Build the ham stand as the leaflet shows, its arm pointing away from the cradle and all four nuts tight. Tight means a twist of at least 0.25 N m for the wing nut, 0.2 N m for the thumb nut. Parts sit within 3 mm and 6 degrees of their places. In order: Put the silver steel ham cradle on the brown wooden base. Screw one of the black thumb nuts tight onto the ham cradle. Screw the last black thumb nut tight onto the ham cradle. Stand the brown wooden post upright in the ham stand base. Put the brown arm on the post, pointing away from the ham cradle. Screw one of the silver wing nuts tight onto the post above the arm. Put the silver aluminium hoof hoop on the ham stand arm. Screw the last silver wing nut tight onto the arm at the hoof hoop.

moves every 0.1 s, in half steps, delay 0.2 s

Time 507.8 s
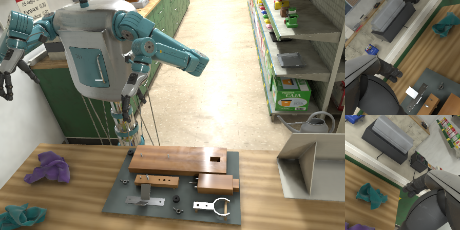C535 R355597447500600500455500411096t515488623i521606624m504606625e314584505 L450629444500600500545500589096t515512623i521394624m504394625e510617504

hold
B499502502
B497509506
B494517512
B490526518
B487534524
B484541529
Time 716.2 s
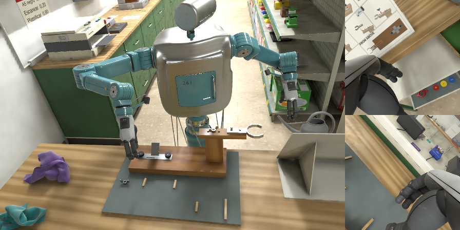C535 R442662423503600500502500400037t515521625i524573625m506573625e390617500 L608684495499599513495487599096t515512623i521394624m504394625e629666574

R465580496
R487568498
R498544499e501508498
R502520501
hold
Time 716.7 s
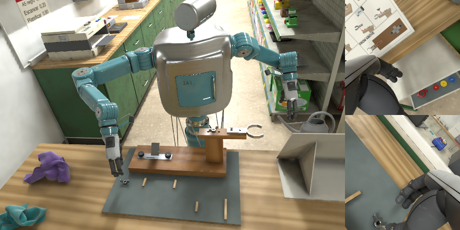C535 R427680421500600500505500400037t515521625i524573625m506573625e385624506 L608684495499599513495487599096t515512623i521394624m504394625e629666574

R500500500
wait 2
Rt500497500i500505501m500495498
Rt500487502i497516502m499481487
Rt500475500i494526500m499473470
Rt500472498i493524498m500478460
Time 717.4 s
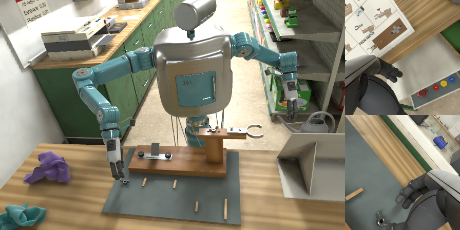C535 R427683421500600500505500400037t515520625i524573626m506572625e385624506 L608684495499599513495487599096t515512623i521394624m504394625e629666574

Rt500479497i494517496m501489465
Rm501497483
Rm500498493
Rm500500496
Ri500501500m500500496
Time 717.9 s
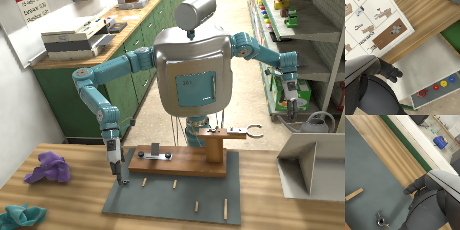C535 R427683421500600500505500400070t515489623i515604624m506544579e385624506 L608684495499599513495487599096t515512623i521394624m504394625e629666574

hold
hold
hold
R500510500t500503501i500497501
R500520500500502500500t500508502i500492502
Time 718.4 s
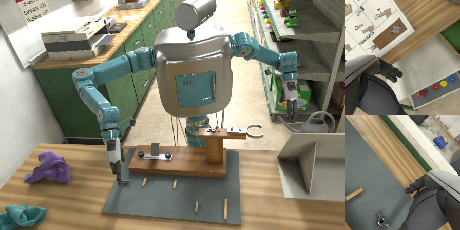C535 R427683421500600500505500400072t515488623i515606624m506543574e385624506 L608684495499599513495487599096t515512623i521394624m504394625e629666574

R498526499t500511501i500489501
R500524497500504500500t500512501i500487501
R501524498t500510500i500488500
R500524500500504500500t500510500i500488500
R499524502t500510500i500488500
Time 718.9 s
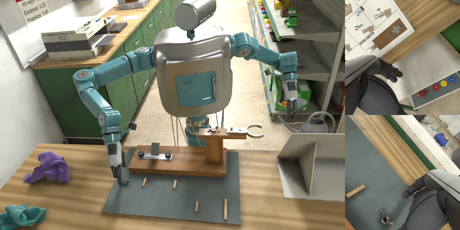C535 R427688421500600500502500400052t515500625i515592625m506543574e386626505 L608684495499599513495487599096t515512623i521394624m504394625e629666574

R500522500500504500500t500510500i500488500
R500524500t500509500i500488500
R500524500t500509500i500488500
R500522500t500509500i500495500
R500520500t500509500i500496500
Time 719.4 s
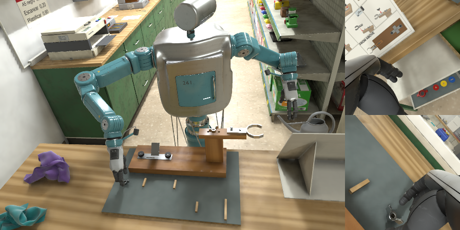C535 R427694421500600500500500400029t515514625i515574626m506543574e386628504 L608684495499599513495487599096t515512623i521394624m504394625e629666574

R500512500t500501499i500496499
R500504500t501504499i501491499m500500498
Rt500504500i500499500m500501500
Rt500505500i500498500m500501500
Rt500501500m500500501
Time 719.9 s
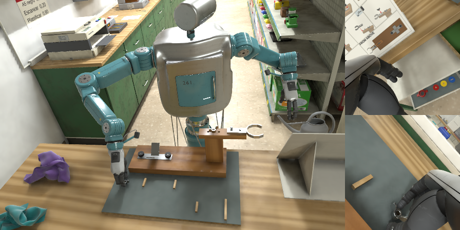C535 R427698421500600500500500400016t515523624i516564625m506543573e387630504 L608684495499599513495487599096t515512623i521394624m504394625e629666574

Rt500504500i500496500
Rt500504500
Rt500505500i500496500
Rt500505500i500496500
Rt500504500i500496500
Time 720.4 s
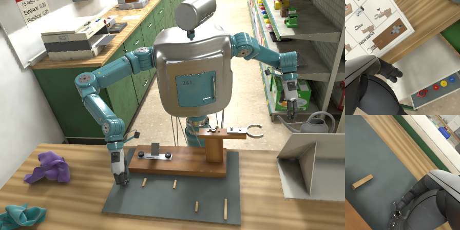C535 R427698421500600500500500400009t515529624i516562625m506544574e387630504 L608684495499599513495487599096t515512623i521394624m504394625e629666574

Rt500504500
Rt500504499i500496499
Rt501508497i502491497m500500497
Rt501512496i502487495
Rm500500497
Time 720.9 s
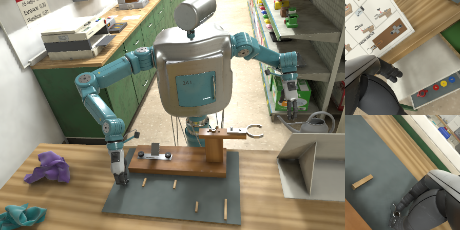C535 R427698421500600500500500400004t515532625i516560626m506544574e387630504 L608684495499599513495487599096t515512623i521394624m504394625e629666574

Rt501513496m500500497
Ri502488496m500500497
Rm500500497
Rm500500497
R500488500
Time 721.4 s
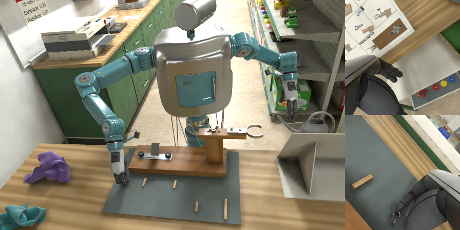C535 R427698421500600500500500400003t515533624i516558625m506544569e387630504 L608684495499599513495487599096t515512623i521394624m504394625e629666574

R500464500m500500497
R503436500e496472502
R509414502500496500500m500500497
R528402503500490500500
R555402506500480500500
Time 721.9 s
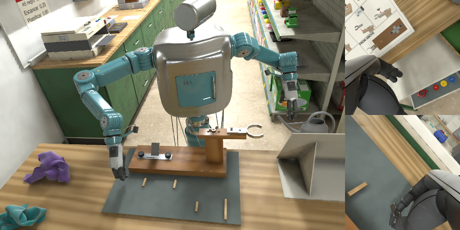C535 R427688421500600500500500400003t515533624i516558625m506544565e386627505 L608684495499599513495487599096t515512623i521394624m504394625e629666574

R584414508502474501500m500501499
R603432510502472501500e529470464
R616448512500470500500e536474459
R619454515500470500500e545474454
R621456516500470500500e552476451
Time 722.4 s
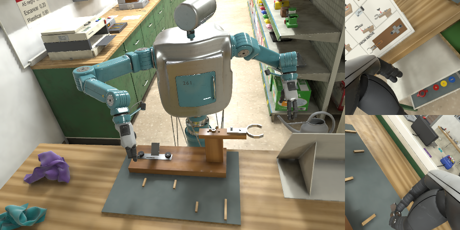C535 R447666423500600500520500402003t515533624i516558625m506545563e389619500 L608684495499599513495487599096t515512623i521394624m504394625e629666574

R619456515500472500500e556476452
R620456513501472498500e563474452
R620458513501472498500e569474454
R620456513500470500500e574474458
R619458515498470499500e580478460
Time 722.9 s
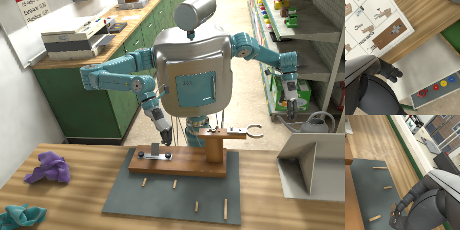C535 R479655427500600500546500411003t515533624i516558625m506545563e403612488 L608684495499599513495487599096t515512623i521394624m504394625e629666574

R619458515498472499500e584480465
R619456515500472500500e590480470
R619456515500472500500e596482475
R620460513501472498500e602482481
R613474512500472497500e598490486
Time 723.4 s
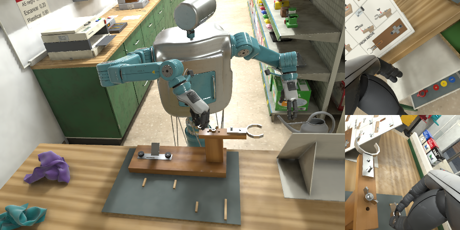C535 R510643431499600500568501426003t515533624i516558625m506545563e425606478 L608684495499599513495487599096t515512623i521394624m504394625e629665574

R600498513498474499500e583502492
R571522508498482499500
R535540504
R509540502
R500522500
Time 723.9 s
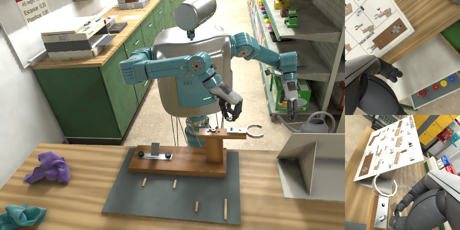C535 R535642434500600500581500442003t515533624i516558625m506545563e449605475 L609684495499599513495487599096t515512623i521394624m504394625e629666574

R498506499
hold
hold
hold
R500504500
R500506497
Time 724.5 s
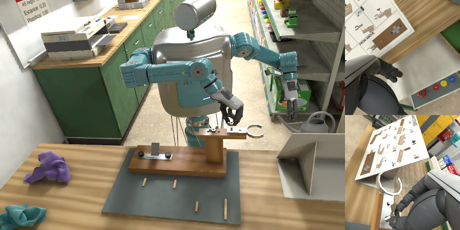C535 R536646434500600500581500442003t515533624i516558625m506545563e449608474 L608684495499599513495487599096t515512623i521394624m504394625e629666574

R500508497
R500508500
hold
R500504500
R500506500
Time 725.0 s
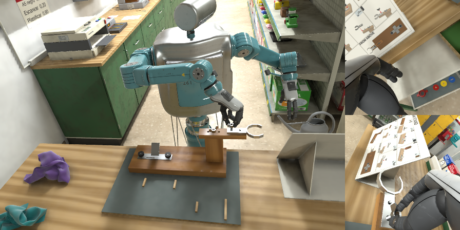C535 R536648434500600500581500442003t515533624i516558625m506545563e449609474 L608684495499599513495487599096t515512623i521394624m504394625e629666574

R500506500
R500508500
R500508500
R498508499
R498508499
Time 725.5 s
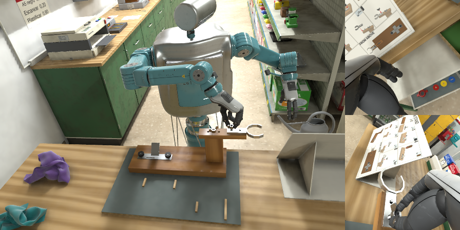C535 R536649434500600500581500442003t515533624i516559625m506545563e449609474 L608684495499599513495487599096t515512623i521394624m504394625e629666574

R500506500
R500506500
hold
hold
R500500500502540501500t500509498i502490497
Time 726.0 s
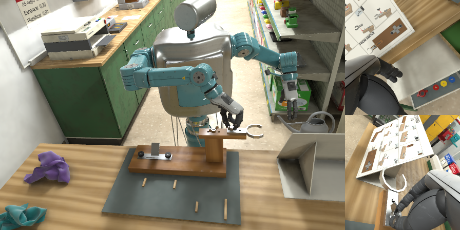C535 R536651434500600500581500442003t516533624i516559625m506545563e448610473 L608684495499599513495487599096t515512623i521394624m504394625e629666574

R500498500502580501500t500503499i501497499
R499498502500602500500t501500500i500501500e546448515
R500498500498608499500t501499500i499501500
R500498497497614500500t501499500i499501500e588492516
R501498498499614502500e602524517
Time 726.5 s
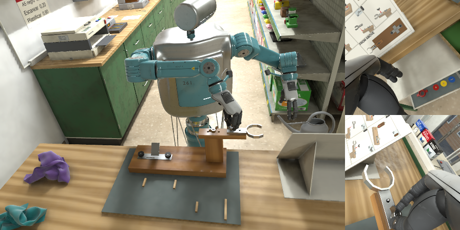C535 R536651434500600501537501407005t515532624i516560626m506545563e453604475 L608684495499599513495487599096t515512623i521394624m504394625e629666574

R502500501500608500500
R500498503500598500500t501500500
R500500503499580502500t501497500i500502500
R502502501500542500500t501490500i500510500m500501503
R502502501500496500500t501483499i500517499m500498507
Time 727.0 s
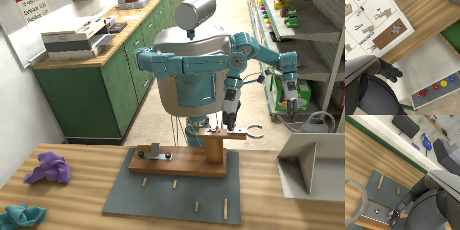C535 R535650433500600500446500416007t515531624i515561626m506545563e479606481 L608684495499599513495487599096t515512623i521394624m504394625e629665574

R500502500500444500500t501483499i500517499m500499504
R500500500500408500500t500493500i500508500m500499507
R499500502500392500500t500501500i500501500m500500506e383492462
R500500500501386498500i500497501
R500500500503384500500t500503500i500498500
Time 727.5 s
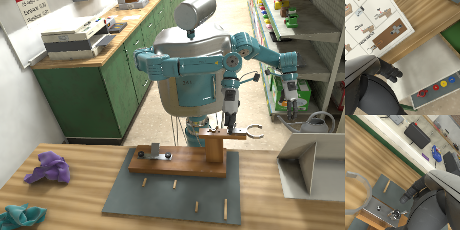C535 R536650433500600500477500403032t516514624i515579625m506544570e474606479 L608684495499599513495487599096t515512623i521394624m504394625e629666574

R500500500501384498500t499501501e418528483
R500500500501388498500
R500498500501394498500
R500498497501398498500
R501500498500400497500
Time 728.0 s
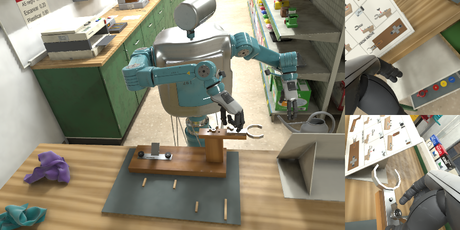C535 R535650434499600500571501430028t515517625i516576625m506544574e451611473 L608684495499599513495487599096t515512623i521394624m504394625e629666574

R500500500500404497500
R500500500500412500500
R500502500499418502500e583486512
R500502503488414496500e574470518
R496498505471408488500t500502500e550472513
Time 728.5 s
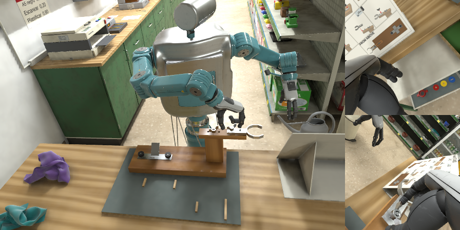C535 R535650434500600501600500508028t515517625i516576625m506544574e458619473 L608684495499599513495487599096t515512623i521394624m504394625e629666574

R492500504460404477500t500507500i499494500e512486507
R490502503458404466500t500512500i499489500e496502499
R492502501470432473500t500512500i500488500e490508497
R497502500487470488500t500503499i500498499
Rt500500499i500499500
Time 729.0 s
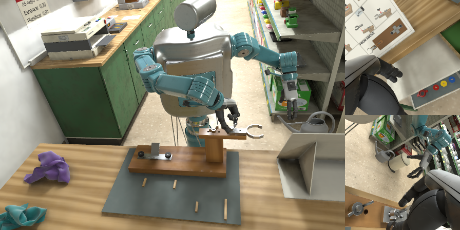C535 R535650434526595480562499579016t515525625i515569625m506544574e467615475 L608684495499599513495487599096t515512623i521394624m504394625e629666574

R500500500500500500500t500501500i500499500
Rt501506499i501493499m500500499
Rt501511497i502488497m500500497
R502500501502504501500t501512497i502488497
R506500499515536516500t501508498i501493498m500500497
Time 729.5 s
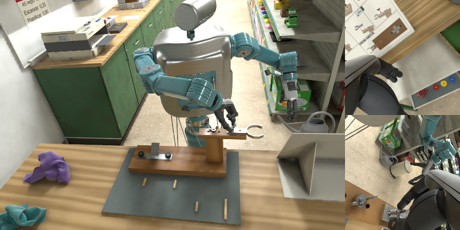C535 R535650434530593479556500583008t515530624i516563625m507544574e466616475 L608684495499599513495487599096t515512623i521394624m504394625e629666574

R508498496532574531500m500500497
R508498496539594532500t502507498i501492498m500500497
R505498494538598523500t503509498i501491498m500500497e474486495
R502498494526594509500m500500497e437482488
R500500497510586500500t503510497m500500497
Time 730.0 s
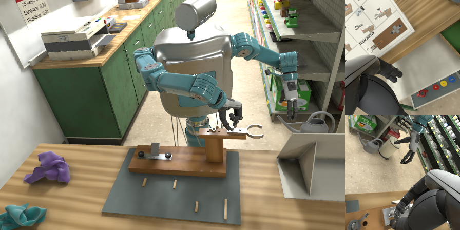C535 R536650434504600492590500543004t514533623i516560624m507544569e468614475 L609684495499599513495487599096t515512623i521394624m504394625e629666574

R499500502501582498500t503508498i501493498m500500497e418456499
R499500502500584497500t502505499i500496499m500500497
R499500502500590497500t503503499i500497499m500501498
R499500502501592498500t503502500i500499500m500501500e500414530
R500500500500592500500t503501500i500499500m500500503
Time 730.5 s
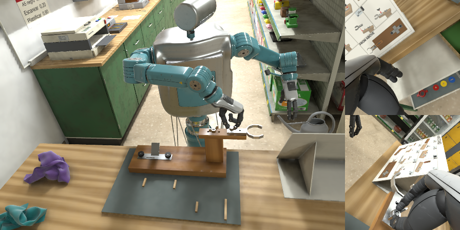C535 R536650433499600500594500466004t514533624i516560625m507544564e451605475 L608684495499599513495487599096t515512623i521394624m504394625e629666574

R502500501500594500500t502500500i500499500m500499504
R500500503500602500500i499500500m500499504e564456531
R500500500499610502500m500500504e569502512
R501500498497616500500t501500500e572544494
R501500498497616500500m499500503e583572490
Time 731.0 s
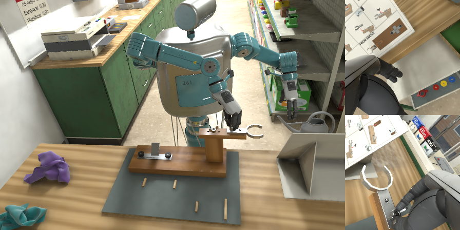C535 R535650434500600501533501406005t515532624i515562625m507544568e459586483 L608683495499599513495487599096t515512623i521394624m504394625e629666574

R500498500497610500500e594584495
R500500503500602500500e603584512
R499502504502572501500t501499500i500502500m500500501
R499504504500528503500t501494500i500507500m500500502
R499502502500474503500t501488500i500513500m500500502
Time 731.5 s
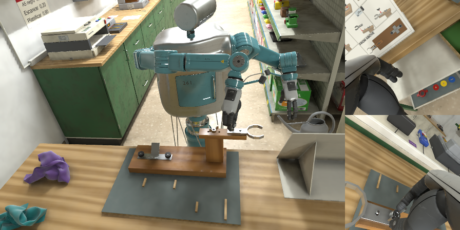C535 R536650433501600500441501419006t514531624i515562625m506544571e481603483 L608684495499599513495487599096t515512623i521394624m504394625e629666574

R498502499502426501500t501488500i500513500m500500502
R497500500500398500500
R499500502500390500500
R499500502503386500500e393512472
R500500500503386500500
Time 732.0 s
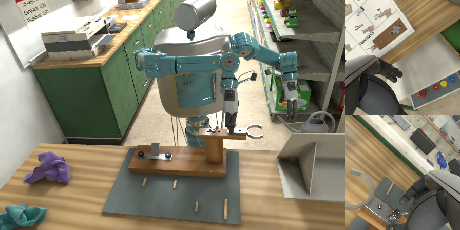C535 R536650433500600500486500401026t515519624i516576625m506544574e471603479 L608684495499599513495487599096t515512623i521394624m504394625e629666574

R500500500501388498500
R500500500501392498500
R498500499501394498500
R500500497501398498500
R500500497501402498500
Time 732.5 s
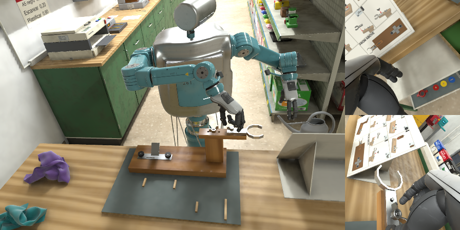C535 R535650434499600500576501435027t515518624i516577625m506544574e450611473 L608684495499599513495487599096t515512623i521394624m504394625e629666574

R502500501500408500500
R502502501500416500500e570502507
R500502500496418499500e581478516
R498500503480412493500e564470515
R496498505465404484500t500504500i499497500
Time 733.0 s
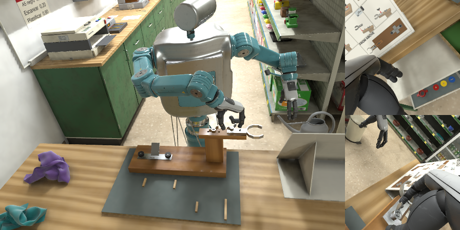C535 R535651434500600501599500513027t515518624i516577625m506544574e459618473 L608684495499599513495487599096t515512623i521394624m504394625e629666574

R490500503459402472500t500509500i499491500e509496504
R490504503462412467500t500512500i500488500e492504497
R493502500477448478500t500504500i500494500
Rt501503500i501496499
Rt501508498i501492498m500500497
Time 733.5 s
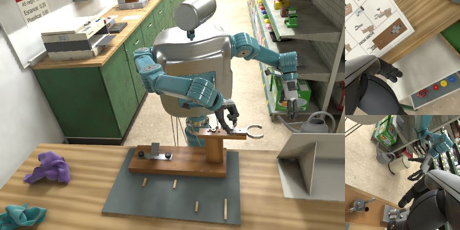C535 R535650434528594480559499581013t515527624i515568626m506544574e467615475 L608684495499599513495487599096t515512623i521394624m504394625e629666574

R502502501499500502500t500503500i500496500m500500501
Rt500499501m500500501
R500500500500500500500t500499500i500502500
Rt501504499i501497499m500500497
Rt501510498i501492498
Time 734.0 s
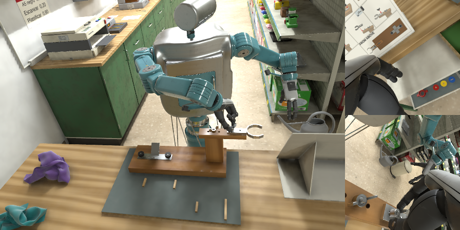C535 R535651434530593479556500583009t515529624i515563625m506543574e466615475 L608684495499599513495487599096t515512623i521394624m504394625e629666574

R503498500512524511500t501510498i501491498
R507498498527562528500t500504499i500496499m500500497
R508498496538590533500t501502500i500498500m500500497
R505498494538600526500i500497499m500500497e476484495
R502498494529596514500t502503499i500498499m500500497e442482491
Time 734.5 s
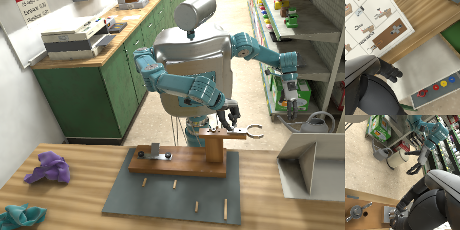C535 R535651434513598486578499563004t514532623i516561624m506544570e468614475 L608684495499599513495487599096t515512623i521394624m504394625e629666574

R500500497515588504500t502504499i500497499m500500497
R500498500504582498500t502505499i501496499e415464496
R499498502500584497500t502506499i501494499m500501498e434440508
R499498502500588497500t502508498i501493498m500501498
R499498502500590497500t502507498m500501498e490412530
